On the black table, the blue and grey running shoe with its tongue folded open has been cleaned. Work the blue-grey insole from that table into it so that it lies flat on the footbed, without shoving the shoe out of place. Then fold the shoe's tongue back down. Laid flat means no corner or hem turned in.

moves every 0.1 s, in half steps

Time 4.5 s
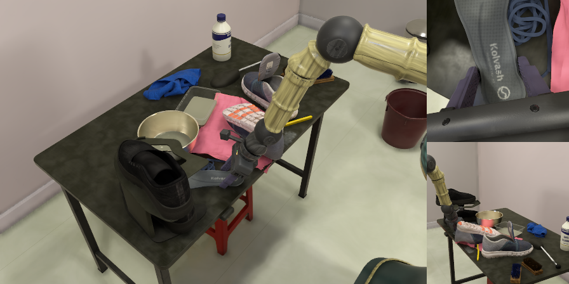C543 R503728449447585505509500600052e567607439

R500500500500500500490
R500500500500500500490
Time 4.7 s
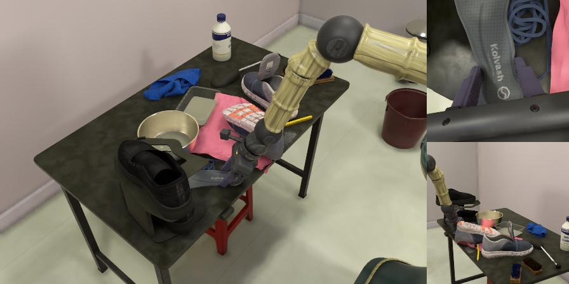C543 R503727449447584505509500600043e567607439

R500502500500500500490
R502504499499500498490
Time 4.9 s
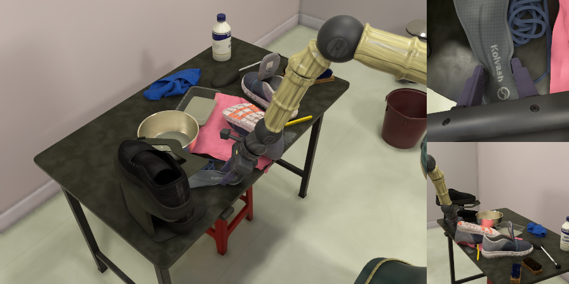C543 R503727449446584505509500600034e567606439

R502504499499500498490
R503506501501500497490
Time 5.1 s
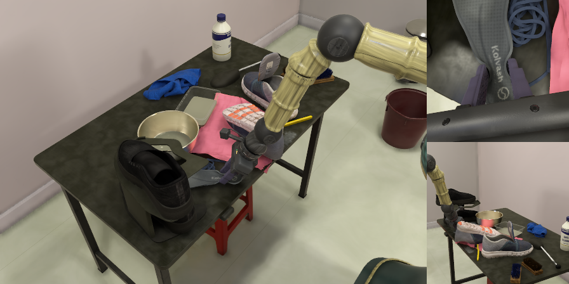C543 R503727449446584504509500600025e567606439

R503508501501500497490
R502510499499500498490
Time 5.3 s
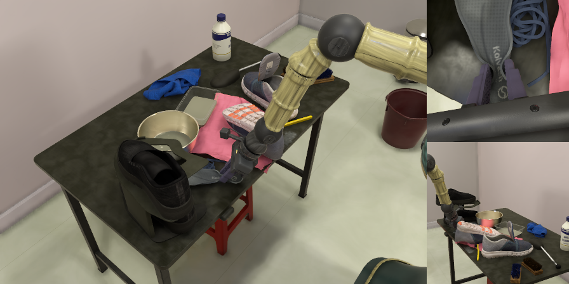C543 R503726448447584505509500600016e567606439

R503512501499500498497
R502512499499500498497
